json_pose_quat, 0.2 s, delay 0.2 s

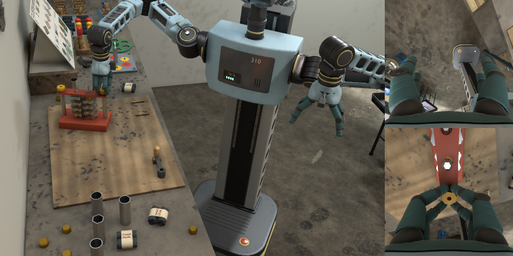R 268 -502 182, 1 0 -100, -95 -31 0, 2, tips 19 -8 130, 19 10 130, -19 11 130, -19 -12 130. L 376 293 364, 0 0 -100, 0 -100 0, 112, tips 19 66 131, 19 -66 131, -19 -66 131, -19 66 131. Base. Camera 1447 324 1051, -75 -29 -59, -40 92 6
{"right": {"position": [0.268, -0.502, 0.182], "rotation": [0.001, -0.810, 0.586, -0.003], "gripper": 0.002, "thumb": [0.019, -0.008, 0.130], "index": [0.019, 0.010, 0.130], "middle": [-0.019, 0.011, 0.130], "ring": [-0.019, -0.012, 0.130]}, "left": {"position": [0.376, 0.293, 0.364], "rotation": [0.001, -1.000, 0.000, 0.001], "gripper": 0.112, "thumb": [0.019, 0.066, 0.131], "index": [0.019, -0.066, 0.131], "middle": [-0.019, -0.066, 0.131], "ring": [-0.019, 0.066, 0.131]}, "base": [0.000, 0.000, 0.000]}

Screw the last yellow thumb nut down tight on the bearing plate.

{"right": {"position": [0.269, -0.502, 0.182], "rotation": [0.000, -0.443, 0.896, -0.001], "gripper": 0.000, "thumb": [0.018, -0.004, 0.129], "index": [0.019, 0.005, 0.127], "middle": [-0.019, 0.004, 0.127], "ring": [-0.019, -0.004, 0.127]}}
